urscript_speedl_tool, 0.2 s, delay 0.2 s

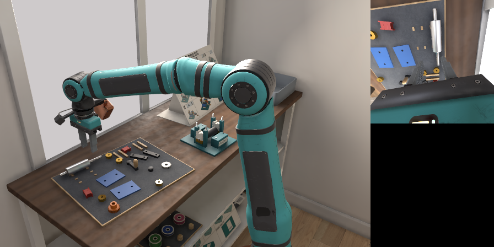R -330 638 1009, 1 100 0, -80 1 60, 42. Camera 740, 1 47 88, 100 -2 0

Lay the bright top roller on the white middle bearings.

speedl(in_tool([0.025, 0.006, 0.042, 0.00, 0.00, 0.00]), a=5)
rq_move(157)
